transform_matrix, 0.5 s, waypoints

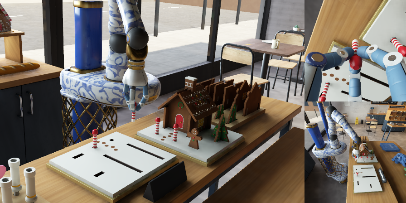R 371 -258 114, -3 2 -100, 100 1 -3, 7, tips 0 -11 146, 11 5 146, -11 6 146. Base. Camera 1176 -1193 573, -58 75 -33, 78 63 6
matrix: -0.013 1.000 -0.026 0.371 1.000 0.013 0.017 -0.258 0.018 -0.026 -1.000 0.114; gripper: 0.007; thumb: 0.000 -0.011 0.146; index: 0.011 0.005 0.146; middle: -0.011 0.006 0.146
base: 0.000 0.000 0.000

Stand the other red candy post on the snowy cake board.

matrix: -0.018 0.999 -0.029 0.379 1.000 0.018 0.003 -0.366 0.004 -0.029 -1.000 0.098; gripper: 0.000; thumb: 0.000 -0.004 0.142; index: 0.001 0.000 0.141; middle: 0.000 -0.001 0.140
